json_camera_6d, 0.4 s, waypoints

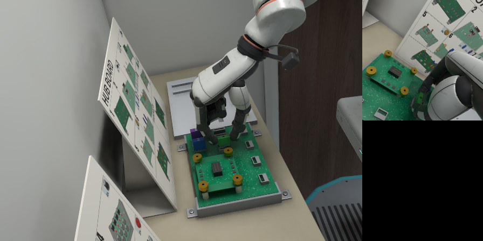R 93 34 804, 15 81 56, -98 17 1, 12, tips 21 42 177, 22 88 178, 9 64 89, -14 61 79, -31 60 72. Camera 561, -17 -81 -57
{"arm": {"position": [0.093, 0.034, 0.804], "rotation": [0.087, 0.556, -0.827, -0.985, 0.175, 0.013], "gripper": 0.012, "thumb": [0.021, 0.042, 0.177], "index": [0.022, 0.088, 0.178], "middle": [0.009, 0.064, 0.089], "ring": [-0.014, 0.061, 0.079], "little": [-0.031, 0.060, 0.072]}}

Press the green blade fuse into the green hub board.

{"arm": {"position": [0.094, 0.036, 0.806], "rotation": [0.087, 0.555, -0.827, -0.985, 0.174, 0.013], "gripper": 0.000, "thumb": [0.022, 0.052, 0.175], "index": [0.023, 0.079, 0.176], "middle": [0.009, 0.064, 0.089], "ring": [-0.014, 0.062, 0.079], "little": [-0.030, 0.059, 0.073]}}
